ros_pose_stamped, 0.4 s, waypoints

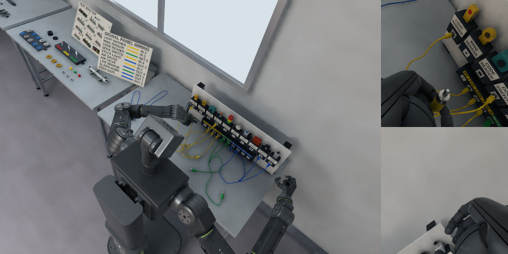R 506 -401 391, 55 79 -26, 82 -57 1, 14, tips 14 21 91, 14 59 92, 5 36 63, -8 34 55, -18 32 50. L 541 141 251, 51 -69 -51, -29 -70 66, 0, tips 16 -33 90, 16 -41 90, 6 -38 53, -8 -36 47, -18 -35 43. Base. Camera -244 -327 1390, 51 33 -79, 66 -74 13
right_pose: {position: {x: 0.5062, y: -0.4008, z: 0.3909}, orientation: {x: -0.704, y: -0.368, z: -0.540, w: 0.279}}
right_gripper: {position: 0.0140}
right_thumb: {thumb_x: 0.0142, thumb_y: 0.0208, thumb_z: 0.0905}
right_index: {index_x: 0.0140, index_y: 0.0585, index_z: 0.0916}
right_middle: {middle_x: 0.0054, middle_y: 0.0364, middle_z: 0.0626}
right_ring: {ring_x: -0.0084, ring_y: 0.0339, ring_z: 0.0551}
right_little: {little_x: -0.0177, little_y: 0.0324, little_z: 0.0498}
left_pose: {position: {x: 0.5409, y: 0.1407, z: 0.2510}, orientation: {x: 0.870, y: -0.029, z: 0.305, w: 0.387}}
left_gripper: {position: 0.0000}
left_thumb: {thumb_x: 0.0157, thumb_y: -0.0330, thumb_z: 0.0896}
left_index: {index_x: 0.0164, index_y: -0.0410, index_z: 0.0903}
left_middle: {middle_x: 0.0057, middle_y: -0.0377, middle_z: 0.0527}
left_ring: {ring_x: -0.0081, ring_y: -0.0359, ring_z: 0.0466}
left_little: {little_x: -0.0182, little_y: -0.0349, little_z: 0.0427}
base: {forward: 0.0000, left: 0.0000, turn_left: 0.000}

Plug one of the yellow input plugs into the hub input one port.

right_pose: {position: {x: 0.5062, y: -0.4015, z: 0.3905}, orientation: {x: -0.704, y: -0.369, z: -0.540, w: 0.279}}
right_gripper: {position: 0.0141}
right_thumb: {thumb_x: 0.0139, thumb_y: 0.0211, thumb_z: 0.0904}
right_index: {index_x: 0.0137, index_y: 0.0587, index_z: 0.0915}
right_middle: {middle_x: 0.0054, middle_y: 0.0368, middle_z: 0.0629}
right_ring: {ring_x: -0.0084, ring_y: 0.0339, ring_z: 0.0552}
right_little: {little_x: -0.0175, little_y: 0.0322, little_z: 0.0492}
left_pose: {position: {x: 0.5998, y: 0.0972, z: 0.2029}, orientation: {x: 0.880, y: 0.024, z: 0.286, w: 0.378}}
left_thumb: {thumb_x: 0.0167, thumb_y: -0.0440, thumb_z: 0.0836}
left_index: {index_x: 0.0184, index_y: -0.0310, index_z: 0.0843}
left_middle: {middle_x: 0.0056, middle_y: -0.0377, middle_z: 0.0529}
left_ring: {ring_x: -0.0082, ring_y: -0.0361, ring_z: 0.0463}
left_little: {little_x: -0.0180, little_y: -0.0349, little_z: 0.0427}
base: {forward: -0.0001, left: 0.0000, turn_left: 0.000}
